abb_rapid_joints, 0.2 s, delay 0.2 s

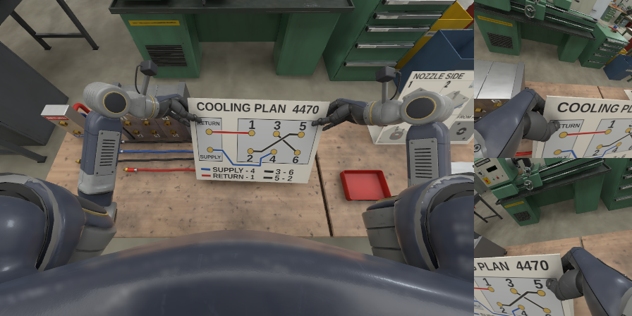R joints 89 46 -73 109 76 -82 44, 421 -246 1116, -10 76 -65, 91 -19 -37, 0, tips 15 40 123, 17 53 125, 3 52 124, -13 51 122, -27 51 110. L joints 65 33 -65 114 58 -86 56, 435 119 1117, -16 -75 -64, -92 -12 37, 0, tips 15 -41 124, 17 -53 125, 3 -53 125, -12 -52 122, -27 -51 110. Torso joints 738. Base. Head 0 66. Camera 94 -4 1575, 41 0 -91, 0 -100 0
T_ROB_R: MoveAbsJ [88.8,45.7,-73.2,109.3,76.5,-81.9,43.6], vmax, fine, tool0;
T_ROB_R: g_MoveTo 0.0;
T_ROB_R: Set_thumb [15.4,40.3,123.4];
T_ROB_R: Set_index [17.4,52.7,124.7];
T_ROB_R: Set_middle [3.0,52.1,124.2];
T_ROB_R: Set_ring [-12.6,51.3,121.5];
T_ROB_R: Set_little [-27.1,50.8,109.6];
T_ROB_L: MoveAbsJ [64.9,33.3,-65.0,114.4,58.2,-86.3,55.7], vmax, fine, tool0;
T_ROB_L: g_MoveTo 0.0;
T_ROB_L: Set_thumb [15.0,-40.9,123.6];
T_ROB_L: Set_index [16.5,-53.2,124.8];
T_ROB_L: Set_middle [3.4,-52.9,124.6];
T_ROB_L: Set_ring [-12.0,-52.2,121.5];
T_ROB_L: Set_little [-27.2,-51.4,109.6];
Set_torso [737.5];
Set_base [0.0,0.0,0.0];
Set_head [0.0,65.9];

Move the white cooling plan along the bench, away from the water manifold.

T_ROB_R: MoveAbsJ [88.8,45.8,-73.2,109.3,76.3,-82.0,43.9], vmax, fine, tool0;
T_ROB_R: Set_thumb [16.0,65.4,111.9];
T_ROB_R: Set_index [19.5,37.2,117.7];
T_ROB_R: Set_middle [5.0,43.1,119.2];
T_ROB_R: Set_ring [-11.6,45.9,119.1];
T_ROB_R: Set_little [-27.0,50.8,109.6];
T_ROB_L: MoveAbsJ [64.9,33.5,-64.9,114.4,58.1,-86.5,55.9], vmax, fine, tool0;
T_ROB_L: Set_thumb [16.8,-66.0,112.5];
T_ROB_L: Set_index [20.2,-37.2,118.1];
T_ROB_L: Set_middle [4.8,-46.0,120.6];
T_ROB_L: Set_ring [-11.5,-47.1,119.3];
T_ROB_L: Set_little [-27.1,-51.3,109.7];
Set_base [1.8,-8.3,-0.1];
